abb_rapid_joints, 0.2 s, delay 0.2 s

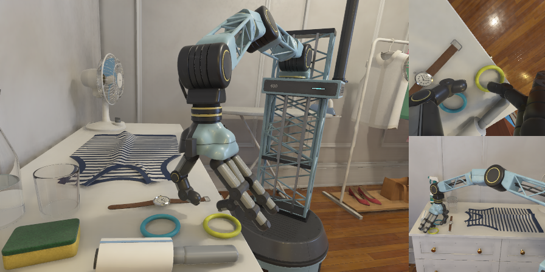R joints 5 82 29 37 -26 65 -81, 987 85 835, -1 9 -100, -5 99 9, 39, tips 0 -32 158, 30 123 158, 0 31 160, -30 123 158. Torso joints 587. Camera 1367 308 1084, -82 -52 -23, -55 83 6
MoveAbsJ [4.7,81.5,28.6,37.0,-25.7,65.3,-81.4], vmax, fine, tool0;
g_MoveTo 39.3;
Set_thumb [0.0,-31.9,158.0];
Set_index [30.3,123.4,158.2];
Set_middle [0.0,30.7,159.9];
Set_ring [-30.3,123.4,158.3];
Set_torso [587.4];

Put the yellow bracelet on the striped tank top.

MoveAbsJ [4.1,82.4,28.3,36.2,-26.0,64.7,-81.3], vmax, fine, tool0;
g_MoveTo 24.5;
Set_thumb [0.0,-26.5,158.0];
Set_index [30.3,124.9,157.6];
Set_middle [0.0,21.2,159.9];
Set_ring [-30.3,124.9,157.6];
